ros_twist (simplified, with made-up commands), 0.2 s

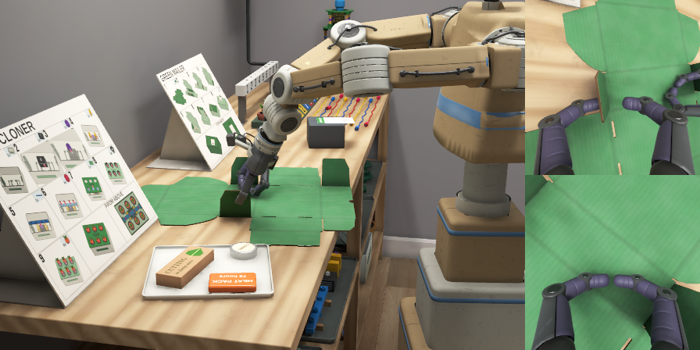R 575 -62 799, 35 26 -90, 59 -80 0, 5, tips 0 -12 126, 0 9 126. L 574 103 855, 40 -29 -87, -13 -96 25, 27, tips 0 21 130, 0 -22 131. Base. Camera 439 1738 1409, 5 -95 -29, -100 -5 0

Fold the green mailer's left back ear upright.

right_twist: {linear: {x: 0.000, y: 0.000, z: 0.000}, angular: {x: 0.00, y: 0.00, z: 0.00}}
right_gripper: {position: 0.013}
right_thumb: {thumb_x: 0.000, thumb_y: 0.000, thumb_z: 0.000}
right_index: {index_x: 0.000, index_y: 0.000, index_z: 0.000}
left_twist: {linear: {x: -0.001, y: -0.102, z: 0.021}, angular: {x: 0.00, y: 0.00, z: 0.00}}
left_gripper: {position: 0.025}
left_thumb: {thumb_x: 0.000, thumb_y: 0.000, thumb_z: 0.000}
left_index: {index_x: 0.000, index_y: 0.000, index_z: 0.000}
cmd_vel: {linear: {x: 0.000, y: 0.000}, angular: {z: 0.00}}
